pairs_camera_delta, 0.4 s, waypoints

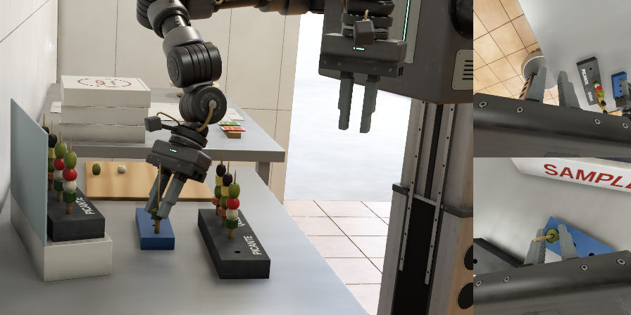R -142 93 1338, -38 91 -17, -77 -21 60, 21. L 168 -50 1057, -8 97 24, -91 -17 39, 20. Camera 490, 7 -97 -24

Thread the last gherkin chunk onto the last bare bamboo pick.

R: position x=+0 y=+0 z=+0 grip=+12 | L: position x=+0 y=+0 z=+0
